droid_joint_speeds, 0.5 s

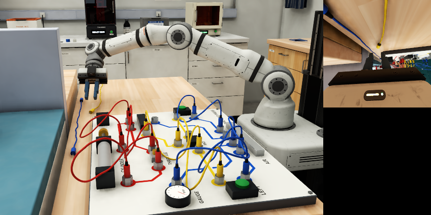R joints 26 61 47 47 91 65, 743 -158 56, 12 76 -64, -99 16 0, 22. Torso joints 393. Base. Camera 701 1074 402, -18 -93 -31, -98 19 0

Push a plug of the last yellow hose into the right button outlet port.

[-0.05, -0.24, 0.65, 0.19, -0.56, -0.05, 0.80, 0.000, 0.000, 0.000, 0.000]
